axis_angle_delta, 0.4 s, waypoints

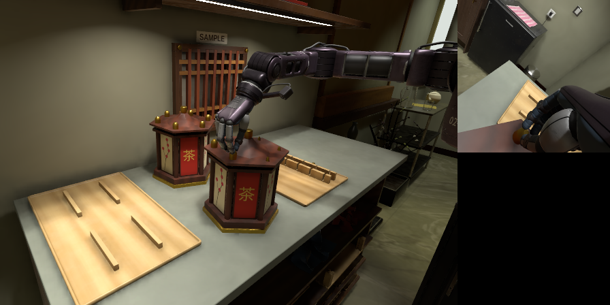R 592 -61 225, 0 0 -100, 74 67 0, 4, tips 13 31 104, 20 48 105, 5 48 105, -8 34 56, -18 33 50. Base. Camera 619 519 446, -3 -93 -37, -100 1 6

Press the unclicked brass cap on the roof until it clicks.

position: -0.1 -0.1 -1.5; rotation: -0.60 0.80 0.00 0.2; gripper: 0.4; thumb: 0.0 0.0 0.0; index: 0.0 0.0 0.0; middle: 0.0 0.0 0.0; ring: 0.0 0.0 -0.1; little: 0.0 0.0 0.0
base: 0.0 0.0 0.0
